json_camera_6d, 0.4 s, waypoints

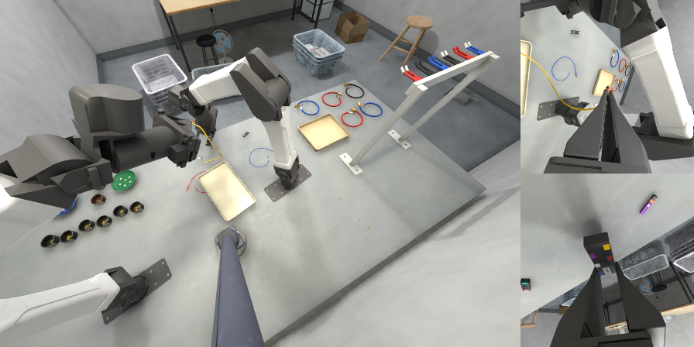R -215 -164 747, -2 1 100, -99 -10 -2, 20. L -179 -125 423, 43 -38 82, 43 -72 -55, 3. Camera 626, 0 -47 -88
{"right": {"position": [-0.215, -0.164, 0.747], "rotation": [-0.099, 0.995, -0.016, -0.995, -0.100, -0.019], "gripper": 0.020}, "left": {"position": [-0.179, -0.125, 0.423], "rotation": [-0.794, -0.589, 0.148, 0.428, -0.715, -0.553], "gripper": 0.003}}

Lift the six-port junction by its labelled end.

{"right": {"position": [-0.237, -0.172, 0.643], "rotation": [0.235, 0.966, -0.109, -0.912, 0.180, -0.368], "gripper": 0.010}, "left": {"position": [-0.202, -0.105, 0.421], "rotation": [-0.797, -0.586, 0.145, 0.427, -0.717, -0.551], "gripper": 0.000}}
